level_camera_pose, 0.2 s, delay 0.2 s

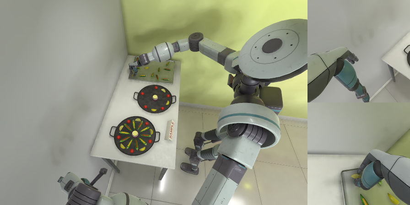R -172 1041 1062, -10 99 -8, -70 -1 72, 9, tips 21 38 153, 23 79 155, 9 54 93. L -301 775 70, 0 100 0, 93 0 -37, 119, tips 21 13 152, 30 -130 154, 6 -130 154. Base. Camera 1925, 3 82 57, 100 -3 0
R457760516490599492430499572009t500500500i500500500m500500500 L425694267500600500593500463119t500500500i500500500m500500500 B500500500

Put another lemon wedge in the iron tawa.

R457761516490599493430498572000t500508500i502488500 L425694268
